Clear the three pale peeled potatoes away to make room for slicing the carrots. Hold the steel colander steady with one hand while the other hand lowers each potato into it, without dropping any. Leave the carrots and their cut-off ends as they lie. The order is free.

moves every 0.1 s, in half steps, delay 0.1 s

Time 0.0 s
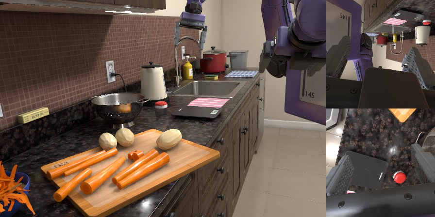C515 R523519536481595476403479492094e583467481 L568527409511555583402490520094e628519317

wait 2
R491504500 L500500500
R479510498501500503500
R462516496502500505500e490502506
R447524493503500508500e487502509
R431532490503500508500e482502513
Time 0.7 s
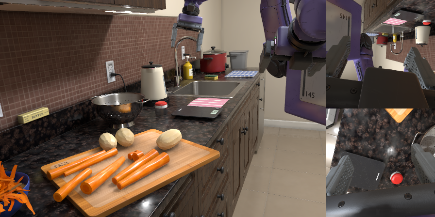C515 R517522535479595477403476492094e581468482 L568527409511555583402490520094e627519317

R417540487504500511500e474504516
R404546482503500513500e470506519
R391552476503502517500e468510519
R382558467503502521500e464512522
R373562458502502523500e463514524
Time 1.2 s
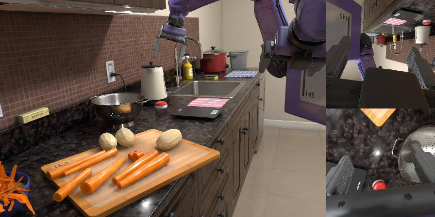C515 R495533531469593479406466491094e574469487 L568527409511555583402490519094e628520317

R368566451500504527500e460514527
R364566442499506529500e458518530
R361564434497508532500e458520530
R363560426495510536500e457524532
R367552421493514537500e456524534
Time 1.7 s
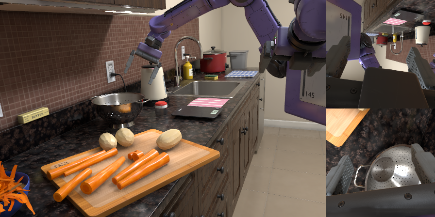C515 R464548517449583479415447496094e564474493 L568527409511555583402490519094e628520317

R375542419492518538500e460526536
R383530420489524539500e460530538
R392518425485530537500e461532541
R403506435482536536500e463534542
R414494448480540535500e464534544
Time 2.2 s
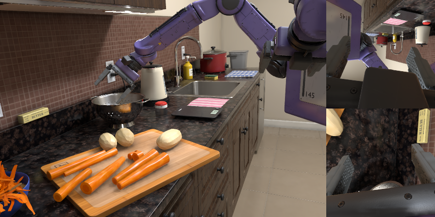C515 R438555499424564485435426517094e554481501 L568527409511555583402490519094e628519317

R429486464477546531500e467536546
R442480482477552527500e468538549
R453472499476556521500e473540549
R469474518474558516500e476540548
R485478533472560511500e478538543
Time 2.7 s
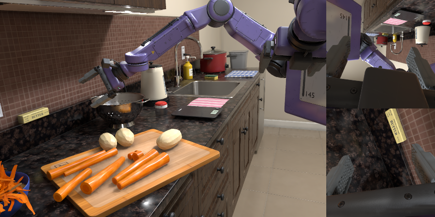C515 R425551496412547509464422551094e547490511 L568527409511555583402490519094e628520317

R500482545470562505500e482536540
R512488551470562501500e484534537
R523494557471560494500e486534536
R532500557471558492500e490532533
R539504556471554487500e492528529
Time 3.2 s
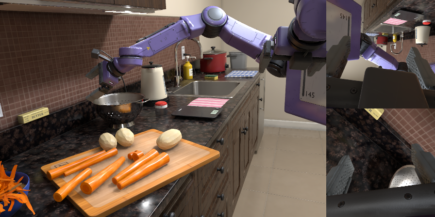C515 R428548507424553538495438578094e544498520 L568527409511555583402490520094e628519317

R543508551471552485500e495526527
R546508546472546484500e495524527
R545512539474542485500e497522523
R543510531477536484500e499520520
R538508526480530486500e498516517
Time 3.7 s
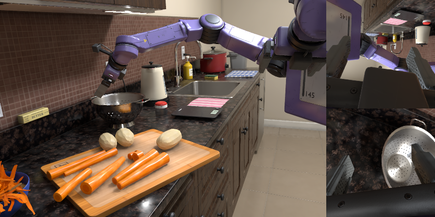C515 R438550517447570548519455587094e543503526 L568527409511555583402490520094e628519317

R533508519484524487500e500514513
R527506514487520491500e499510511
R520504510490514493500
R512502506493508496500
hold
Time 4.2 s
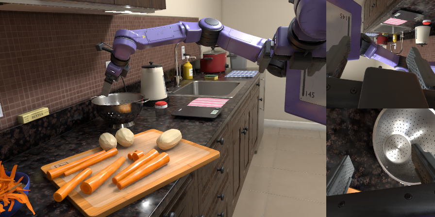C515 R443552521459578547529462588094e543505528 L568527409511555583402490520094e628519317

hold
hold
R495526506501500498463
R486554513501502498460
R480580521501502498460
R477588527502500501481
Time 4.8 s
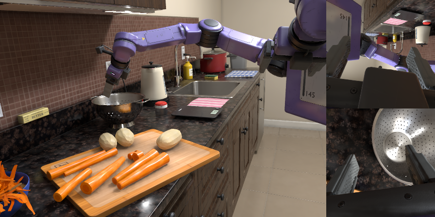C515 R442557522460579547529462588052e541509528 L568527409511555583402490520094e628519317

R477582527
R480568526
R485548521
R488532514
R494516508
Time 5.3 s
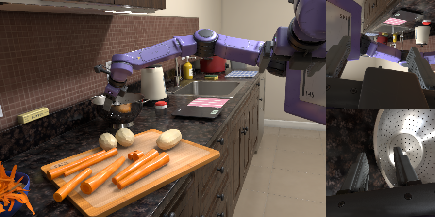C515 R438573528460578547529462588042e538517527 L568527409511555583402490520094e628519317

hold
R499500502
R500498500500500500460
R500500500500500500460
R500500500500500500464
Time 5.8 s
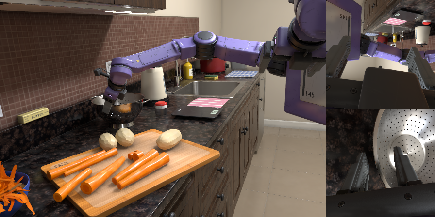C515 R437575528460578547529462588021e538517527 L568527409511555583402490520094e628519317

hold
hold
hold
R503500499
R513500500
R529500501
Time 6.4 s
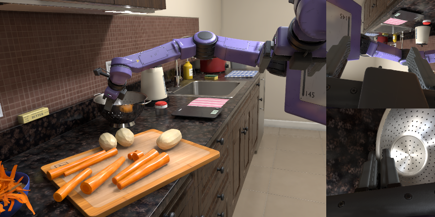C515 R437575528460578548528461588009e539517528 L568527409511555583402490520094e628519317

R550500503
R566498502
R582500501
R594500496
R602502489
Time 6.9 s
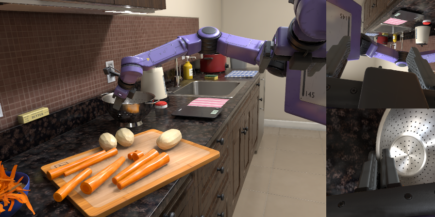C515 R450574528459578548528461588008e547512541 L568527409511555583402490520094e627519317

R605502479
R605502470
R603502460
R599502451
R593502444
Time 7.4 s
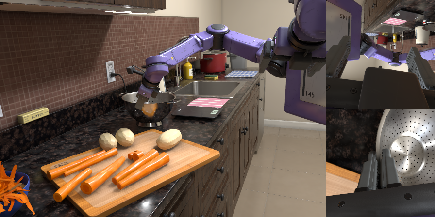C515 R474574522459578548528461588008e557510551 L568527410511555583402490520094e627519317

R585502438
R578502434
R567504435
R555504440
R542504452
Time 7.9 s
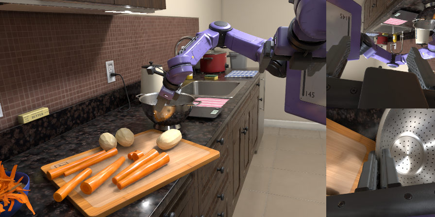C515 R492574508460578548528461587008e556507549 L568527409511555583402490520094e627519317

R530504464
R518502478
R507502490
hold
hold
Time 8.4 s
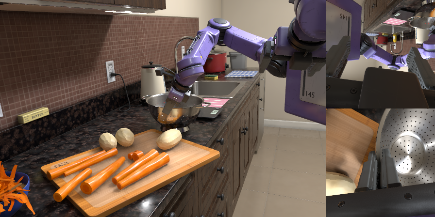C515 R497575502460578548528461588008e555505547 L568527409511555583402490520094e628519317

R500502500497502501533
hold
hold
hold
R500496500
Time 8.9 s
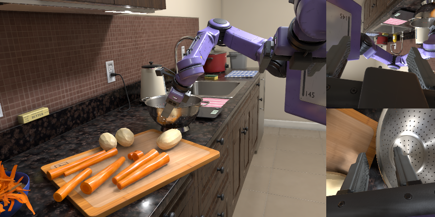C515 R497575502460578547529462588041e555505547 L568527409511555583402490520094e628519317

R506482492
R513464484498500499503
R516450477497494501500e512490504
R514446476496486500507
R508452475492474498500
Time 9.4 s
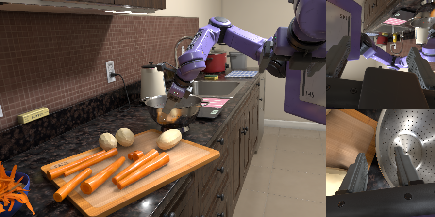C515 R499568499459579546527463589051e557504548 L568527409511555583402490520094e627520317

R503462477487466498506
R499470475486460497500
R497476471485458499507
R499486466485458499500
R500498464487458500506
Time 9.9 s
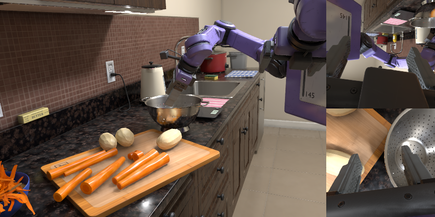C515 R500560493450583524500472596064e563509556 L568527410511555583402490520094e627520317

R501508462486458497500
R500516464486456497507
R502526470486456497500
R503530472485458499506
R503532477485458499500
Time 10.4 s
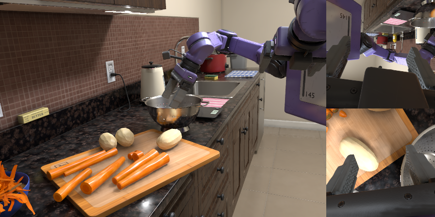C515 R500563485448585497467483593083e567520562 L568527409511555583402490520094e627520317

R503532477485458499504
R504532479485458499500
R504532479486458497500
R505532482486458497500
R504530484486458497500
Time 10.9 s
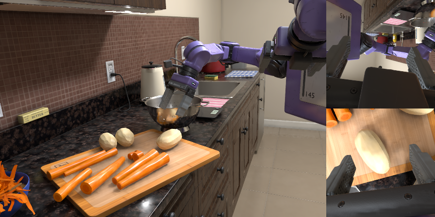C515 R501571480454584471438493578087e572531567 L568527409511555583402490520094e627520317

R505528487485464499500
R505524489489470499500 L498502504502500501497
R504514493493482501500 L485508521503502508500
L468516542508504515496
R500500500498498499500 L449526566512506524500
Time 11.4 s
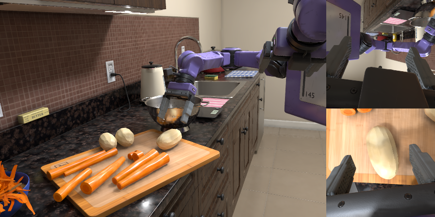C515 R502576478464581454421500561087e574536568 L566528412510555583403487520087e625520318

L437532585516506531495
L433538596517504533500
L434540599518502536496
R500500500 L439542602518500536500
L442542601515500537495
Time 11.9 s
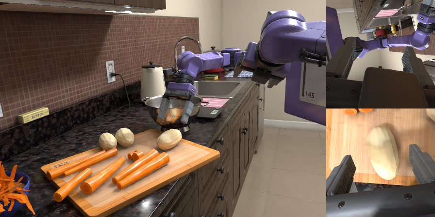C515 R502576478465581454421500561087e574536568 L552536431501546589410462521078e608525325

L447544603515498537500
L451546605514496539495
L457548606514494539500
L464548605511494539494e442528556
L470550604510492541500e446520562
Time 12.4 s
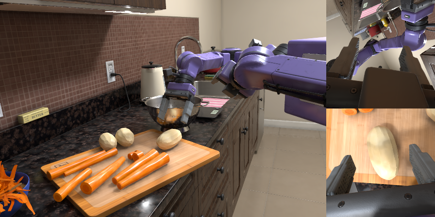C515 R501576478464581454421500561087e574536568 L541547455488534593425436514062e593533336

L476552604509490540495e448504563
L484552602506488541500e449482569
Re500500500 L491550601506488541495e449432586
L503546596506490541500e455384611
L503550587502488541495e462378631
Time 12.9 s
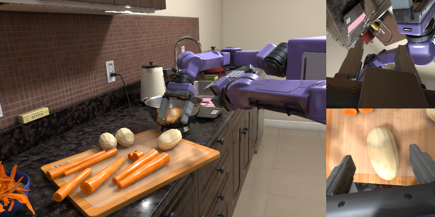C515 R501576478464581454421500561087e574535568 L537558479473522594448415505052e581526354

L508544578499486542500
L512542573499486542496
L520538566497484541500
L525534562497484541497
L527526552495486536500e491522576
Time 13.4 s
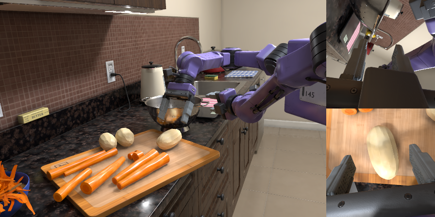C515 R502576478465581454421500561087e574535568 L539568497458511590477403502040e576514382

L523520543496490529500e491536549
L514510525498494517500e494530526
Le497514510
hold
L503500499
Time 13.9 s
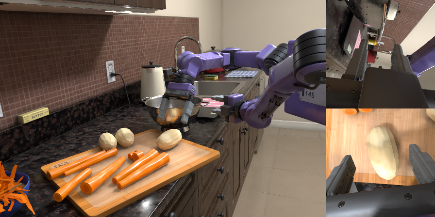C515 R502576478464581454421500561087e574536568 L543571504451506587494400503040e575519388

hold
R500500500503500499500 L500500500
R499504497510502498500 L492500503500506500500e497510492
R496508494520504497500 L484500505500512500500e496522487
R492520489526506493500 L476502512500514500500e494536486
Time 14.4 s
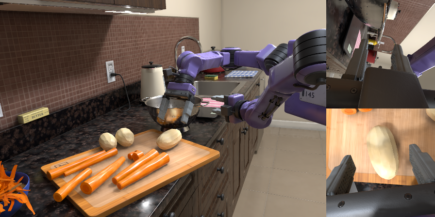C515 R501576478465583457421499562087e572532567 L542571505453506588494400503040e575521387

R488534485529506492500 L473504522500514500500e494546490
R487552482522504493500 L473504531500510500500e495548502
R486564484513502496500 L479504537e497536514
R488562487 L485502533e499524520
R490552493 L492502525e500518513
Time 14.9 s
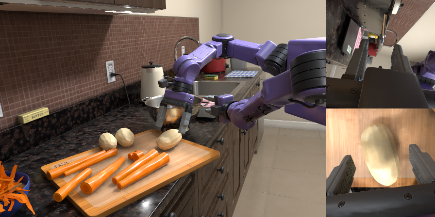C515 R498587474468591473423492563087e560519558 L537572511461506592494400503040e573530388

R494540495 Le499518506
R496532495
L498498499e499514493
Le500508496
L500500500
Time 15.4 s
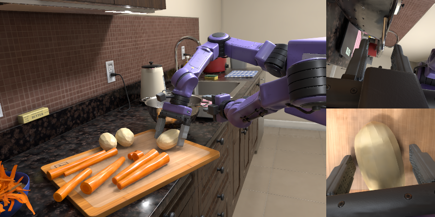C515 R497595473468591473423492563087e558519556 L536572513460506592494400503040e573533388

R502500501 L502500501500500500496
hold
L501500498500500500496
hold
L501500498500500500496
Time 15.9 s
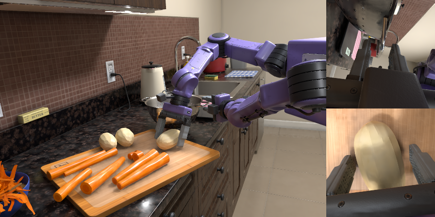C515 R497595473468591473423492563087e558519556 L536572513460506592494400504032e573533388

hold
R500500500 L500500500500500500496
hold
L500500500500500500496
hold
